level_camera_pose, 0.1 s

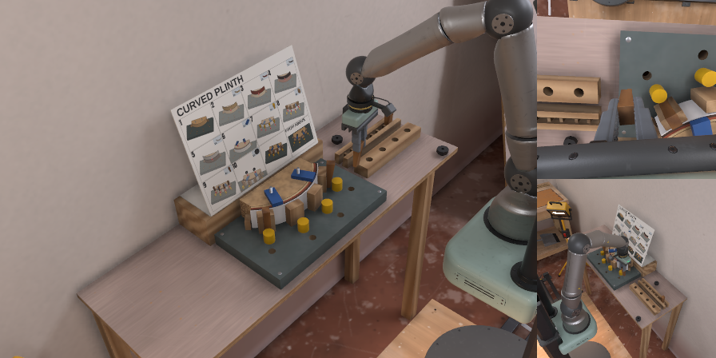R 177 947 1305, 0 100 0, -60 0 -80, 17. Base. Camera 1958, -5 63 78, 100 7 0
R544737576500600500440500420017 B500500500

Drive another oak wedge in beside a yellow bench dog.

R535737563500600500443500418000
